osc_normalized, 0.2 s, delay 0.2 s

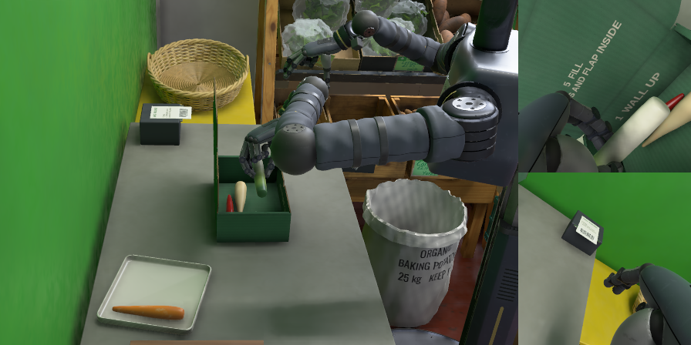R 490 -302 181, 20 4 -98, 96 20 21, 96, tips 15 -12 123, 23 106 124, 6 107 126, -10 40 66, -21 39 60. L 498 135 124, -6 34 -94, -93 -36 -7, 17, tips 15 -29 124, 23 -62 126, 7 -61 125, -10 -43 56, -22 -42 51. Base. Camera 150 1449 954, 22 -82 -52, -96 -29 5

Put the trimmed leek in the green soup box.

[0.000, 0.000, 0.000, 0.000, 0.000, 0.000, -1.00, 0.000, 0.000, 0.000, 0.000, 0.000, 0.000, 0.000, 0.000, 0.000, 0.000, 0.000, 0.000, 0.000, 0.000, 0.000, 0.004, 0.005, -0.165, 0.000, 0.000, 0.000, 0.96, 0.000, 0.000, 0.000, 0.000, 0.000, 0.000, 0.000, 0.000, 0.000, 0.000, 0.000, 0.000, 0.000, 0.000, 0.000, 0.000, 0.000, 0.000]
